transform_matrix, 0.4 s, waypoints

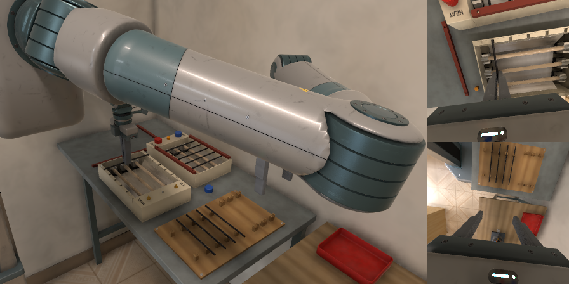R 444 -381 301, 0 0 -100, 100 0 0, 88. L 392 281 60, 1 0 -100, 1 -100 0, 5. Base. Camera -103 -767 725, 60 66 -45, 76 -65 5
right matrix: 0.002 1.000 0.000 0.444 1.000 -0.002 -0.002 -0.381 -0.002 0.000 -1.000 0.301; gripper: 0.088
left matrix: 1.000 0.008 0.014 0.392 0.008 -1.000 -0.001 0.281 0.014 0.001 -1.000 0.060; gripper: 0.005
base: 0.000 0.000 0.000

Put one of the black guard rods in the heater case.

right matrix: 0.002 1.000 0.000 0.444 1.000 -0.002 -0.001 -0.381 -0.001 0.000 -1.000 0.301
left matrix: 1.000 0.000 0.005 0.393 0.000 -1.000 -0.002 0.281 0.005 0.002 -1.000 0.054; gripper: 0.000
